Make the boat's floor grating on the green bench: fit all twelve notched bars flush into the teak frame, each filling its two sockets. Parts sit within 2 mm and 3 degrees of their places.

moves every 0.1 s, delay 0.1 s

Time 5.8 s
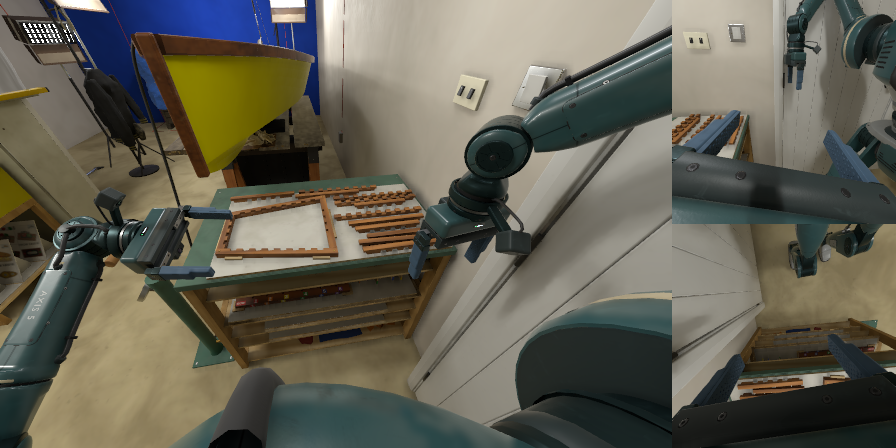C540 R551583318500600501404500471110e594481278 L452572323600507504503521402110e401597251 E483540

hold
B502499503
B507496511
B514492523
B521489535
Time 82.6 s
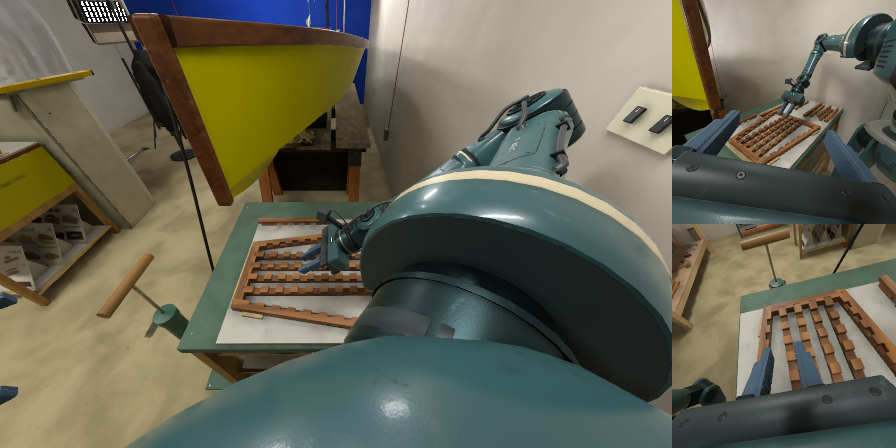C544 R482619337423564500499499600028e581535340 L407571276578507562560521423110e408596187 E447543

hold
R502500502500502500503
R505501504500505500500
R511501508500510500500
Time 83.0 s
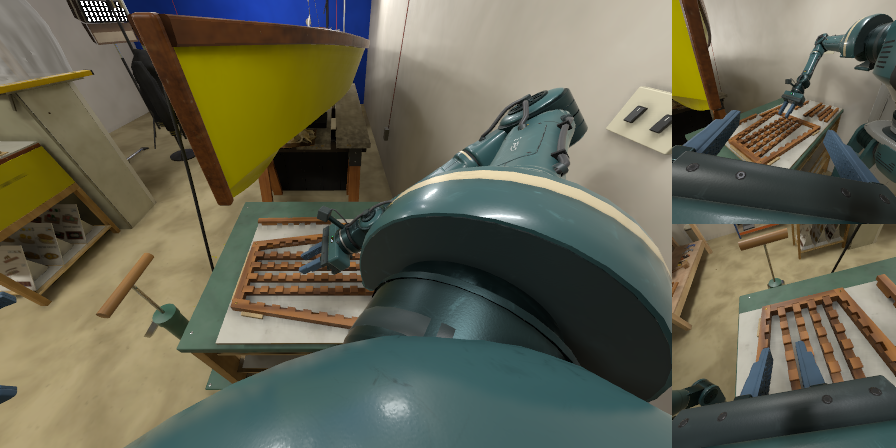C544 R483619338423564502501499600031e581535340 L407571276578506562560521423110e408596187 E447543

R517502512500514500500
R521503514500517501500
R522503515499519501500
R523503516499520500500
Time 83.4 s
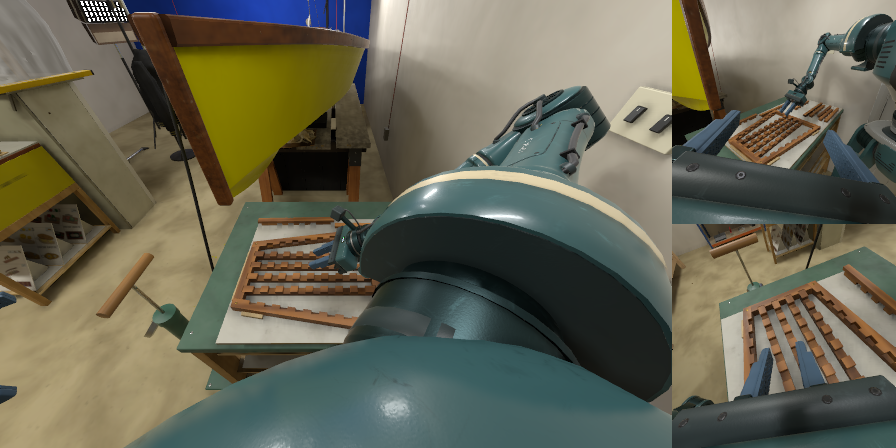C544 R491621344426563521527499596031e586533336 L407571276578507562560521423110e408596187 E447543

R523504515500519500500
R523505515500519500500
R523504514500519500500
R524504513500520500500
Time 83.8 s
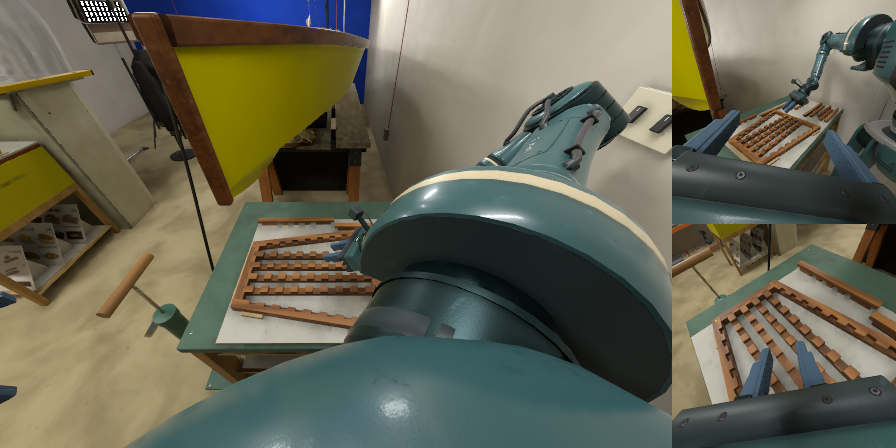C544 R500622349433563539550500587031e587532335 L407571276578507562560521423110e408596187 E447543

R524504513500520500500
R524504513500519500500
R525504512500519500500
R525504511500519500500
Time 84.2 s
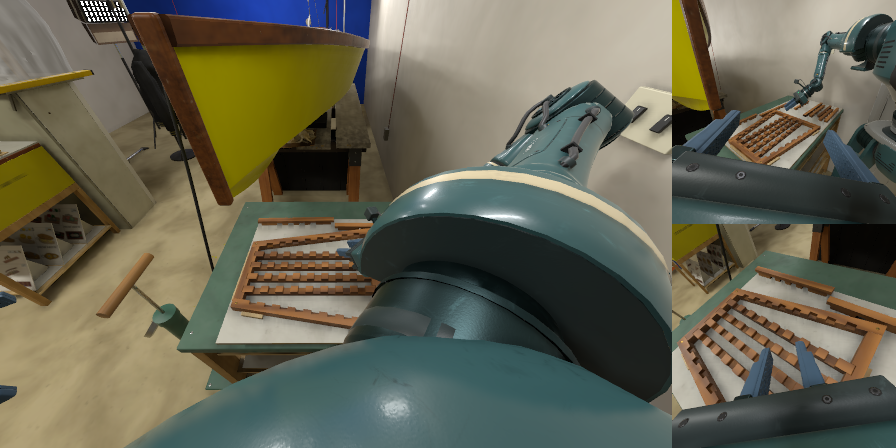C544 R511624355447563557573500569031e588532334 L407571276578507562560521423110e408596187 E447543

R525504510500519499500
R525504509500520499500
R525504508500520500500
R525504508500519500500
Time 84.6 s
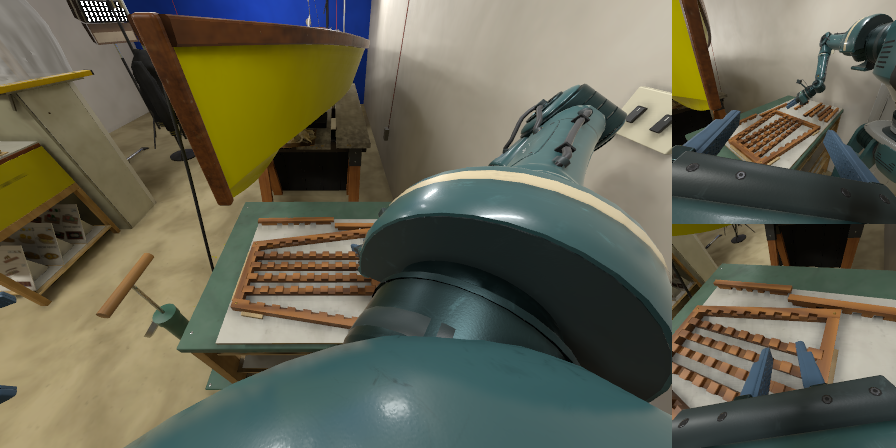C544 R521625359466563569589499545031e587533335 L407571276578507562560521423110e408596187 E447543

R525504507500519500500
R525504506500519500500
R525504505500519500500
R526504504500519500500
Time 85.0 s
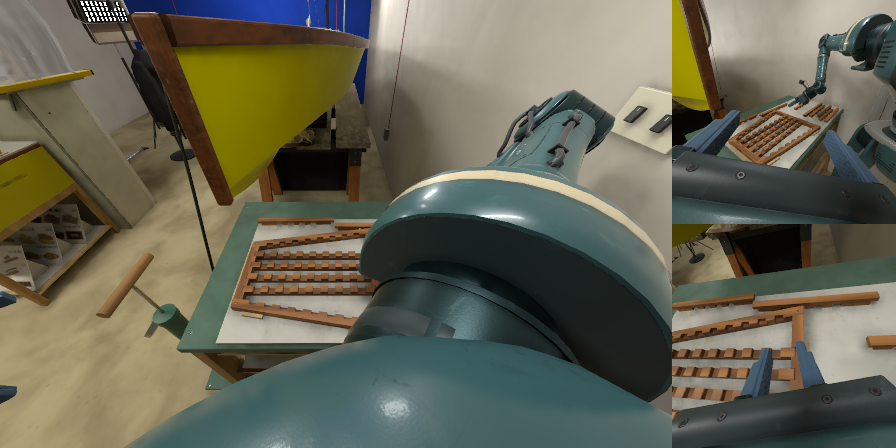C544 R532627362486563576598500518031e586535336 L407571276578507562560521423110e408596187 E447543

R526504502500520500500
R525504501500520500500
R525504501500519499500
R526504500500519499500
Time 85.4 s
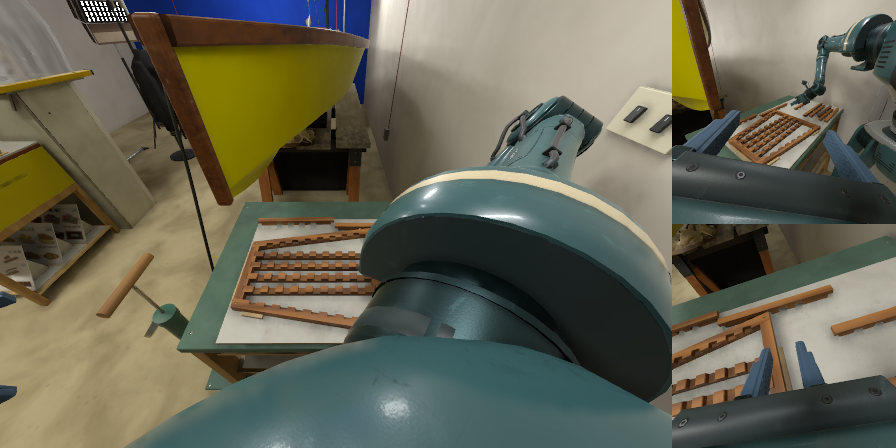C544 R543628363509563577599500489031e585537338 L407571276578507562560521423110e408596187 E447543

R525503499500519500500
R525503498500519500500e501503500
R525504497500520500500e501504500
R525504496500520500500e501503500
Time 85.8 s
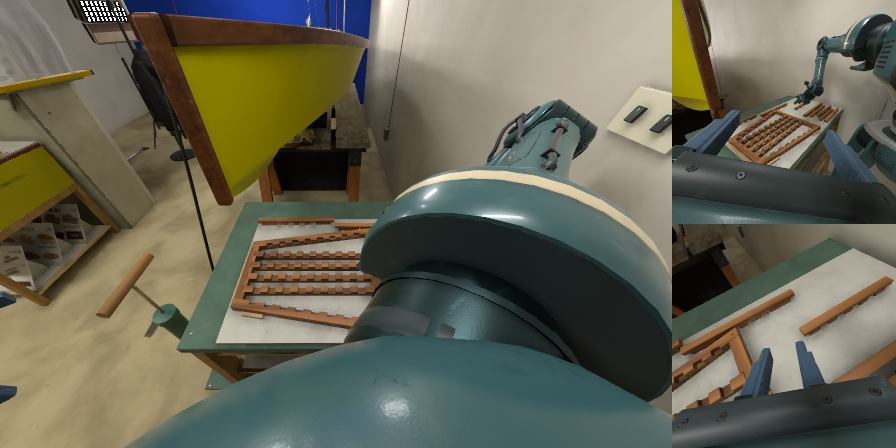C544 R554630362530563572592500461031e584538338 L407571276578507562560521423110e408596187 E447543

R525504495500519500500
R525503494500519500500
R525504493500519500500
R525504493500520499500
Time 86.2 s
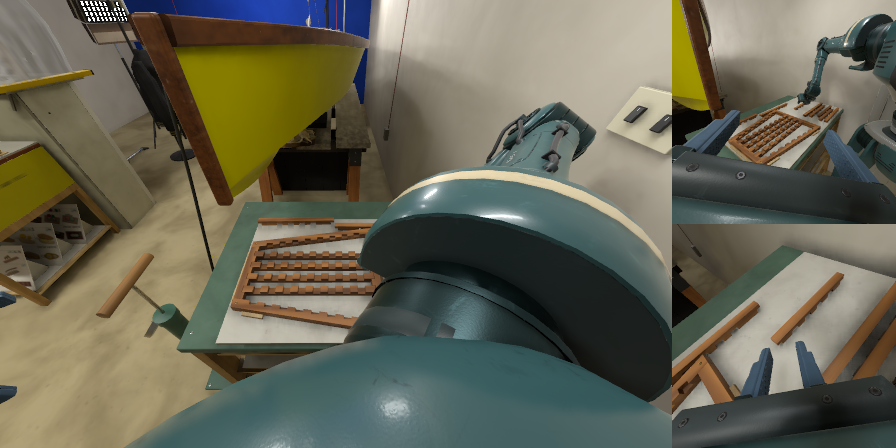C544 R565632360549563560577501436031e585539338 L407571276578507562560521423110e408596187 E447543

R524504492500520499500
R524503491500519500500
R524503490500519500500
R524504490500519500500
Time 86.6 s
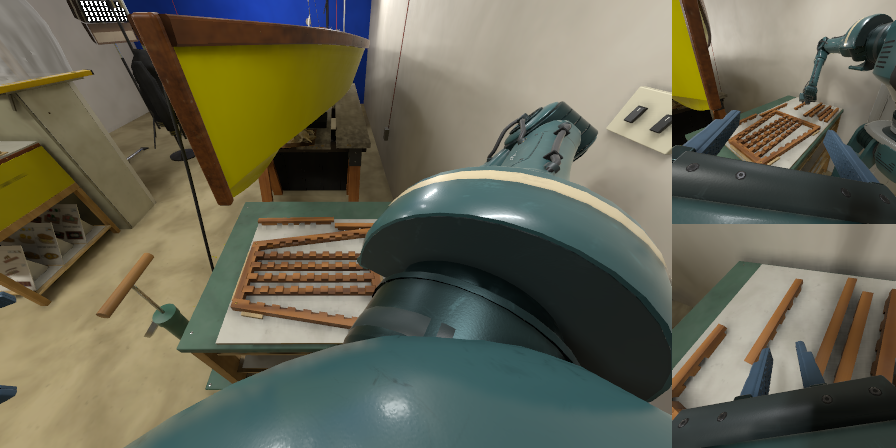C544 R576633356565562544556501417031e585539338 L407571276578507562560521423110e408596187 E447543

R523504490499520500500
R523504489499519500500
R522504489500519500500
R522505489500519500500
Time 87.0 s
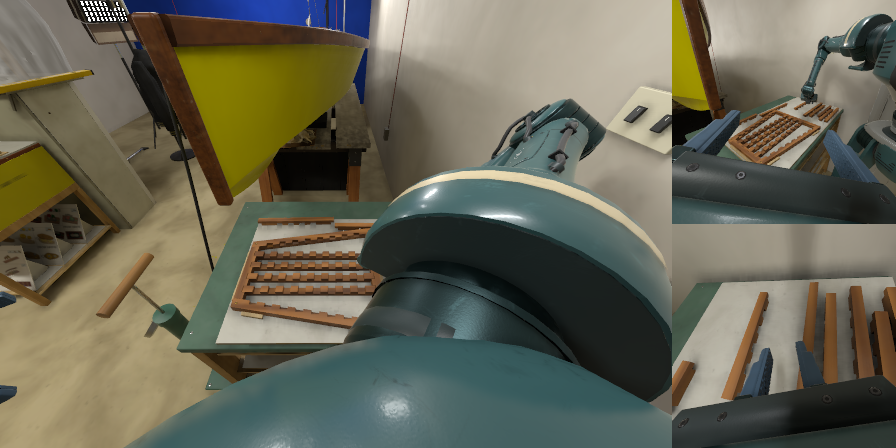C544 R586635352575562523530500404031e586538337 L407571276578507562560521423110e408596187 E447543

R521507489500519500500
R518509490500516500500
R513509492500512500500
R508506495499507500500
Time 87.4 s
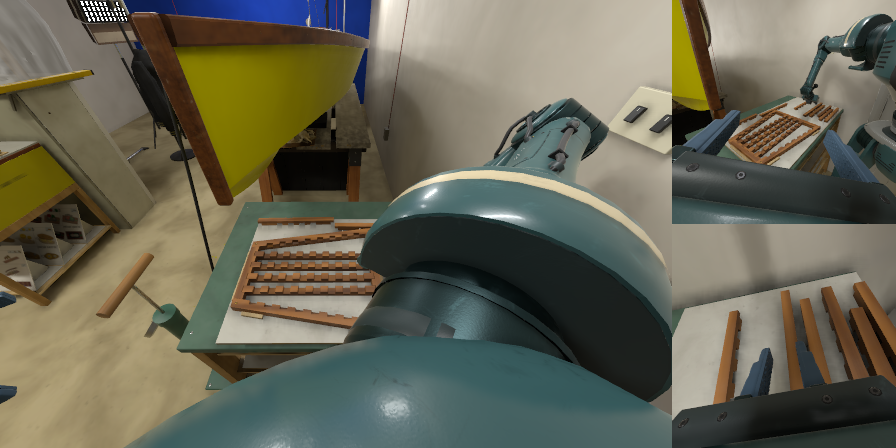C544 R594638347578562504504501400031e586538336 L407571276578507562560521423110e408596187 E447543

hold
hold
hold
R500502500
R500505500
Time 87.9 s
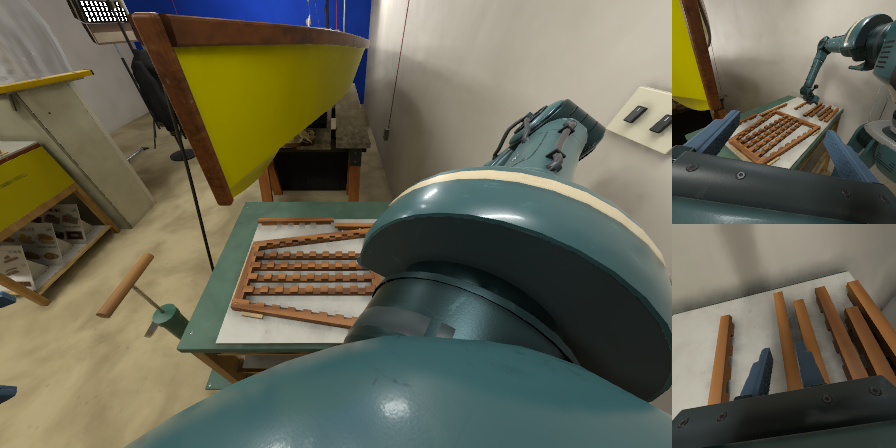C544 R596639347578562500500500400031e586538337 L407571276578507562560521423110e408596187 E447543

R501510500
R500514500
R500516500
R500515500
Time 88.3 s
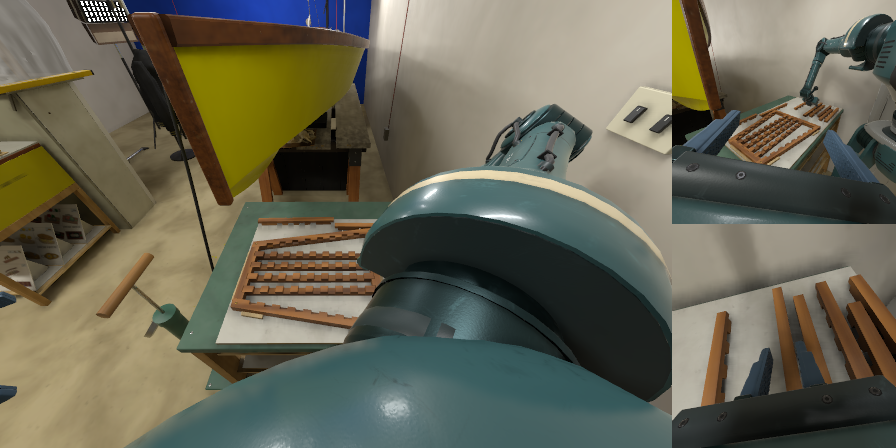C544 R596643347578562500500500400031e584541339 L407571276578507562560521423110e408596187 E447543

R500510500
R500505500
hold
hold
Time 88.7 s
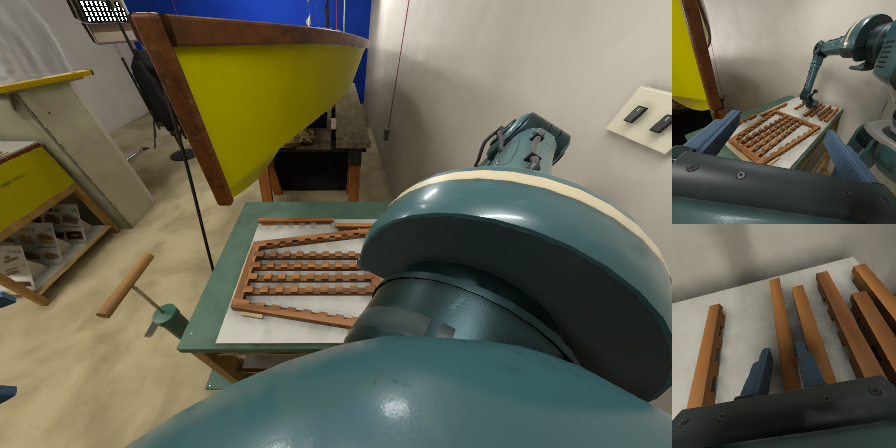C544 R596647347578562500500500400031e581544341 L407571276578507562560521423110e408596187 E447543

R500500500500500500469
hold
hold
hold
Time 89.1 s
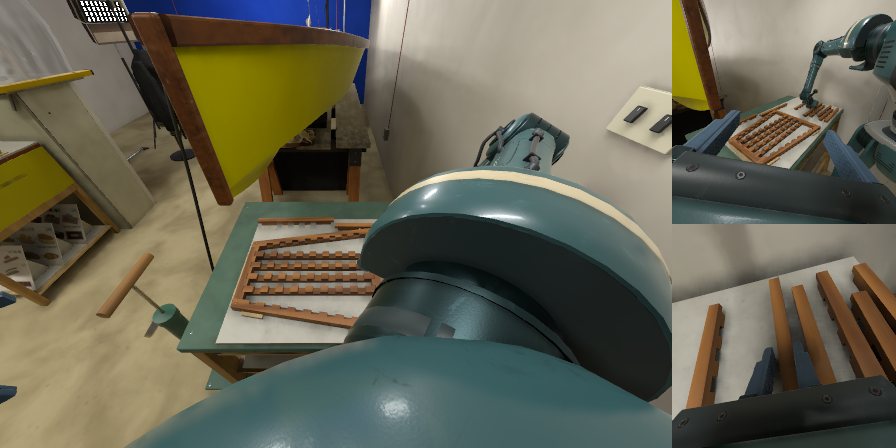C544 R596648347578562500500500400020e581544341 L407571276578507562560521423110e408596187 E447543

R499499500
R499495500
R500488500500499500500
R498477501500498500500
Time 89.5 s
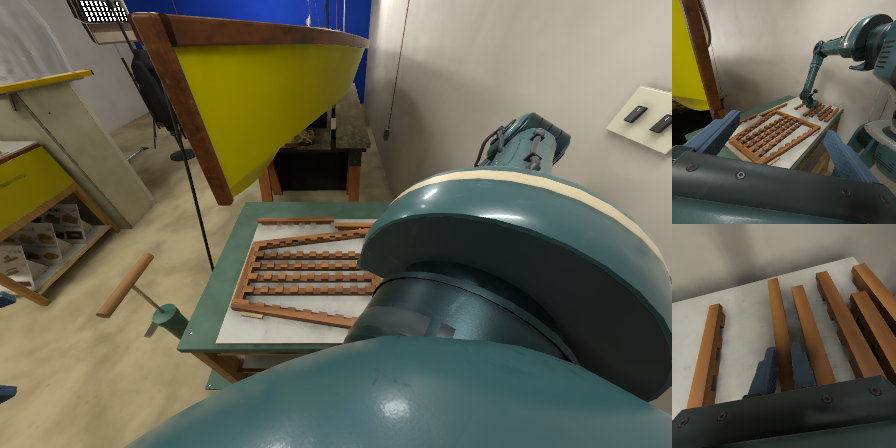C544 R596646346578562500500500400019e582542340 L407571276578507562560521423110e408596187 E447543

R494470501500496500500e519484483
R486475502500491499500e513489488
R479486503499486499500
R474494505499483499500
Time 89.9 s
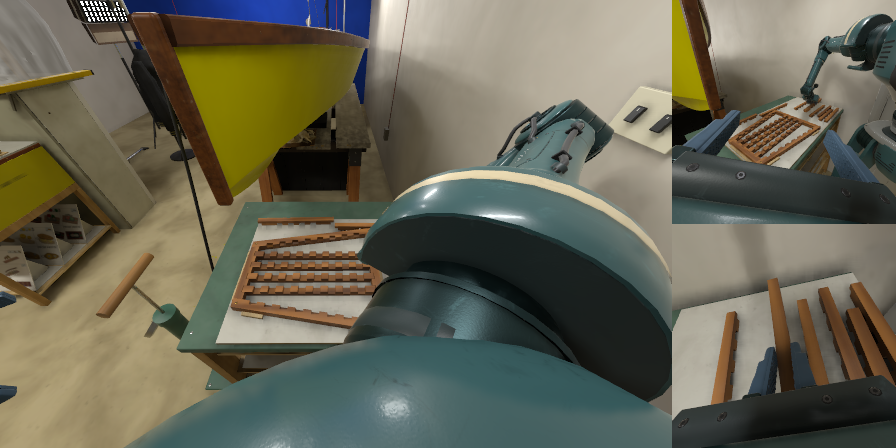C543 R593636347578563506508500400019e587538335 L407571276578506562560521423110e408596187 E447543

R470499505499481500500
R469500505499480500500
R469500505499480499500
R469500505499481499500
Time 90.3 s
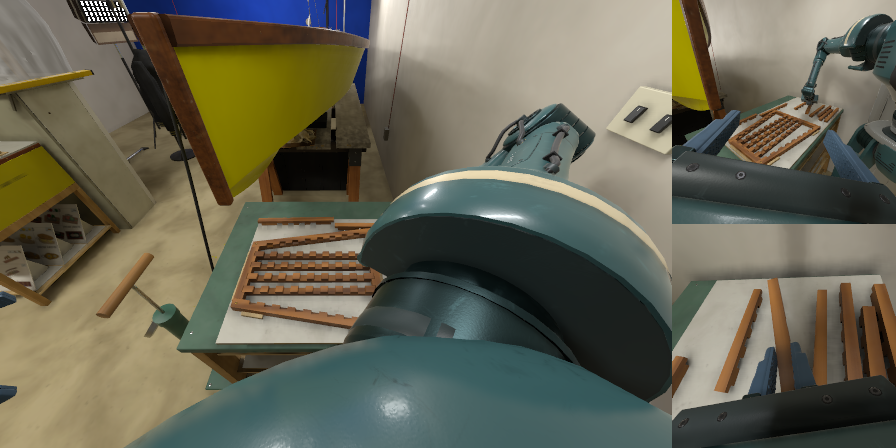C544 R580635349574562526535498406019e584540338 L407571276578507562560521423110e408596187 E447543

R469500505499481499500
R469500504499480500500
R468500504499480500500
R468499504499481499500
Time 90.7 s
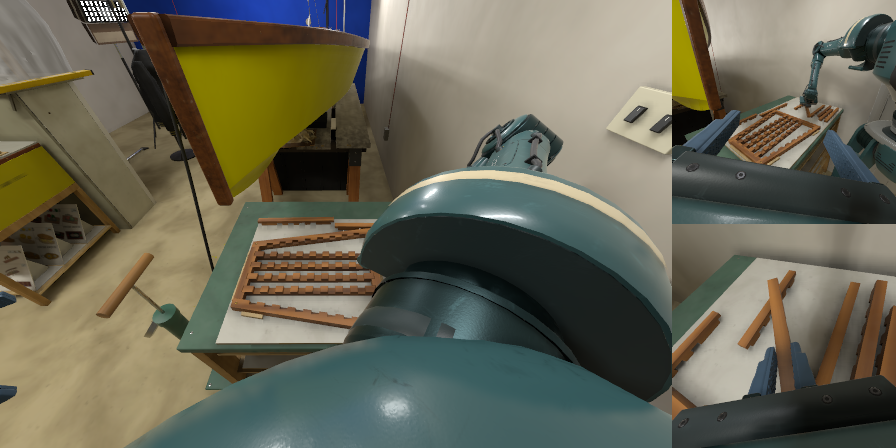C544 R567635351564562545560496420019e579545342 L407571276578507562560521423110e408596187 E447543

R468499504499481499500
R468500504500480499500
R467500504500480499500
R468500504499481499500
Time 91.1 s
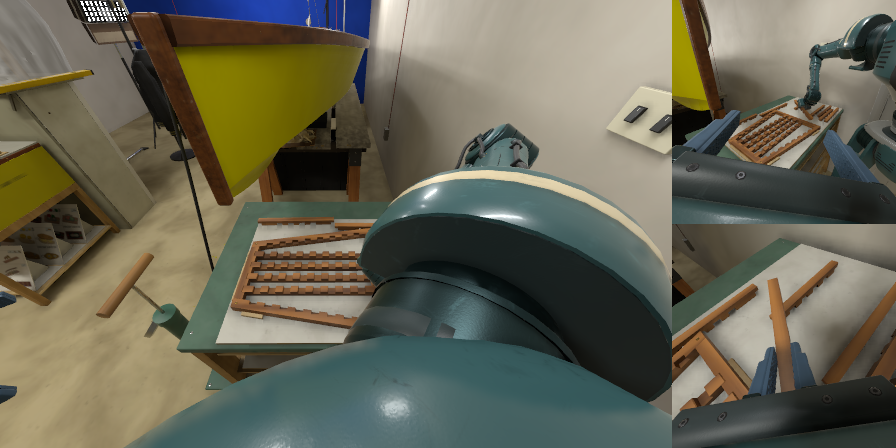C544 R553635353549562561581494441019e575550345 L407571276578507562560521423110e408596187 E447543

R468500503499481499500
R467500503500480499500
R467500503500480499500
R467500502500480499500
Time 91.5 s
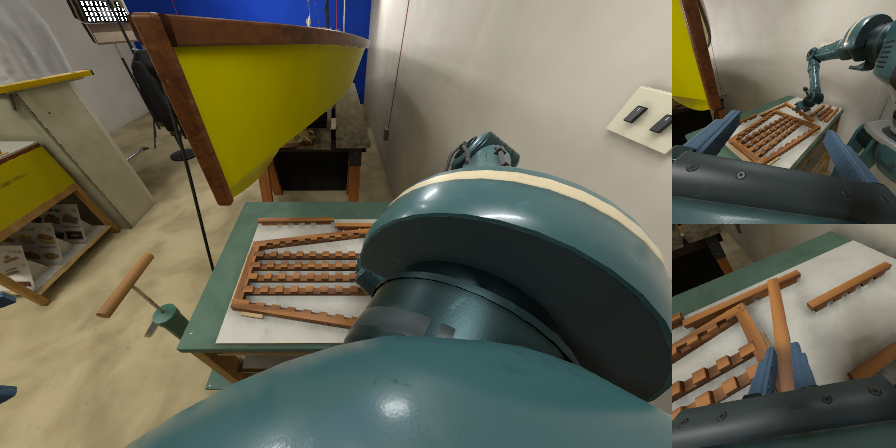C544 R539635354531562572594492467019e571554347 L407571276578507562560521423110e408596187 E447543

R468500502500481499500e490504504
R473502502500484499500
R479504502500488499500
R489508500500493500500
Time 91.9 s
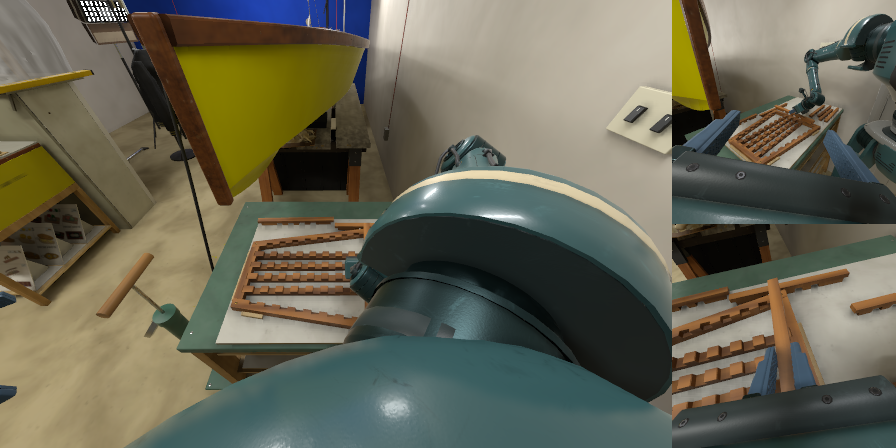C544 R525635355511562578599490494019e567556348 L407571276578507562560521423110e408596187 E447543

R496510499
R499507500
hold
hold
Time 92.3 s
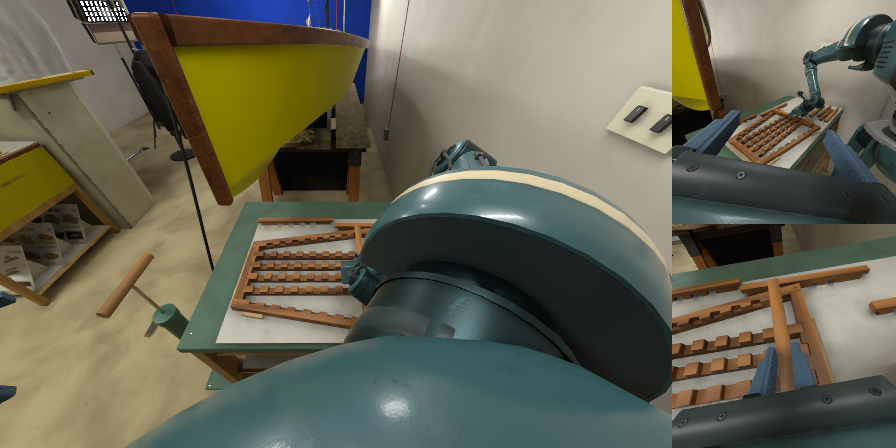C544 R522639355506562579600490500019e565558349 L407571276578507562560521423110e408596187 E447543

hold
R500502500
R500504500499500501500
R500505500
R500505500
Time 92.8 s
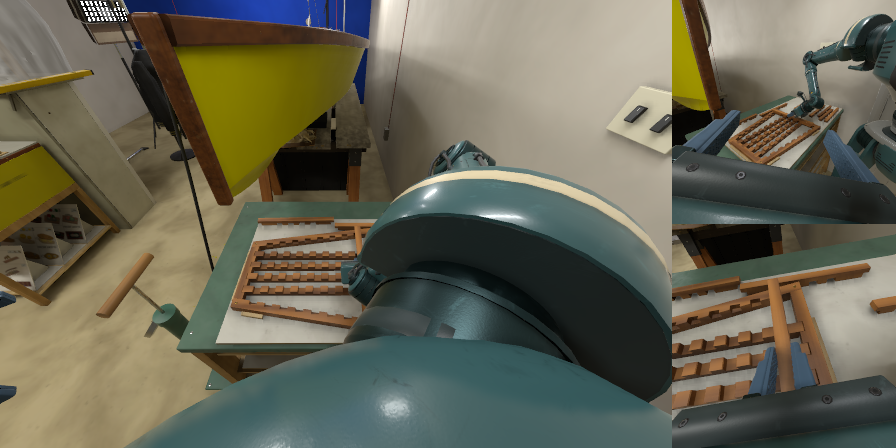C544 R522640355505562578600491500019e565558349 L407571276578507562560521423110e408596187 E447543

R500506500
R500506500
R500506500
R500506500
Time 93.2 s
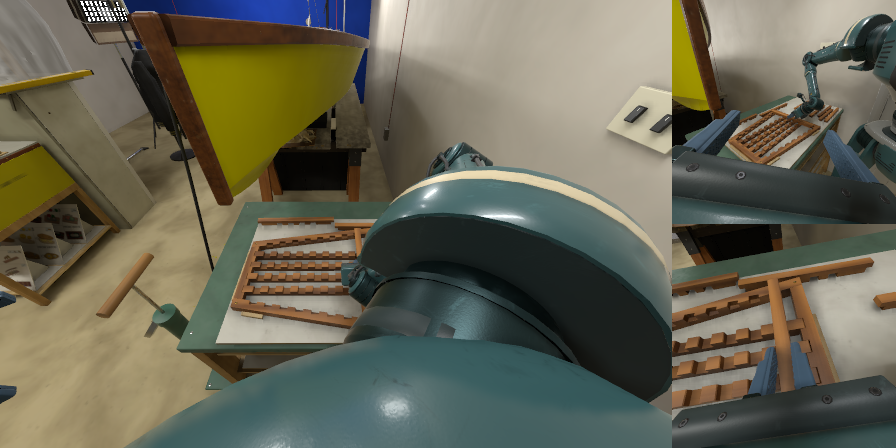C544 R522642355505562578600491500019e564559349 L407571276578507562560521423110e408596187 E447543

R500506500
R500506500
R499504500
R499502500
